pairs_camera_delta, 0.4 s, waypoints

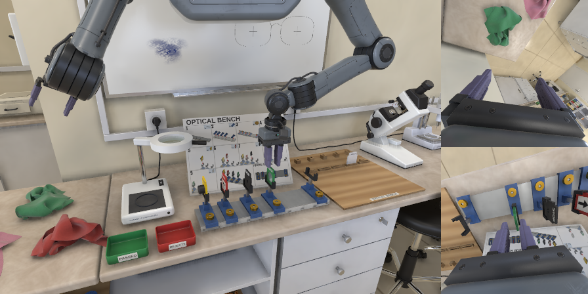R 176 52 898, 1 92 39, -96 12 -24, 24. L -580 -137 899, -55 80 25, -66 -23 -72, 94. Base. Camera 562, -2 -92 -39

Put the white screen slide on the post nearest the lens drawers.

R: position x=+129 y=-51 z=+73 rotation rx=+0.4 ry=+24.7 rz=+10.0 | L: position x=+1 y=+0 z=+0 | base forward=+0 left=+0 turn_left=+0.0
